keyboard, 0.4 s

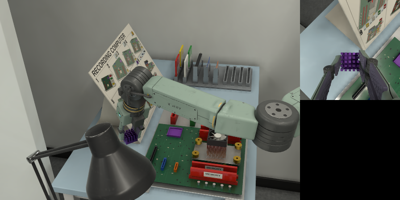R -105 720 937, -18 93 33, 89 1 46, 39. Base. Camera 809, -3 54 84, 100 5 0

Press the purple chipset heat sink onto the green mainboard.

> d89 f5 w37 e24 x12
